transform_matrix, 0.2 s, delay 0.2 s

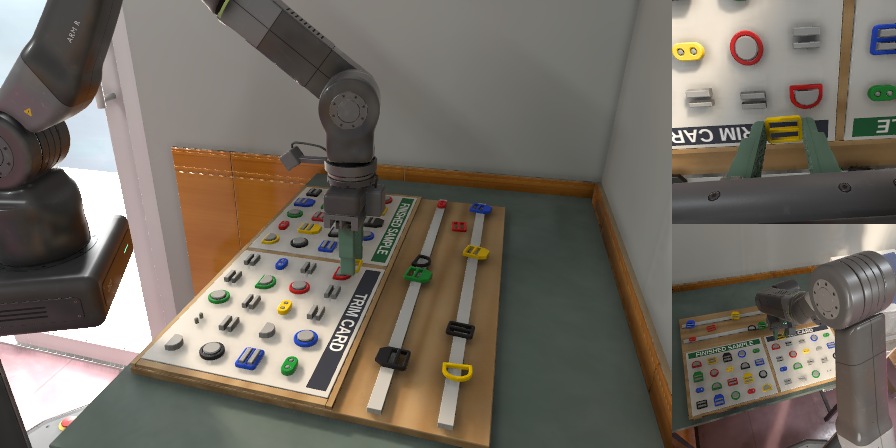R 548 -189 61, 0 0 -100, 41 91 0, 33. Camera 430 -854 439, 13 89 -43, 99 -15 -2
matrix: -0.911 0.413 0.002 0.548 0.413 0.911 -0.001 -0.189 -0.002 0.000 -1.000 0.061; gripper: 0.033

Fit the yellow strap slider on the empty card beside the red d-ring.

matrix: -0.900 0.437 -0.008 0.516 0.437 0.900 0.001 -0.208 0.007 -0.003 -1.000 0.048; gripper: 0.025
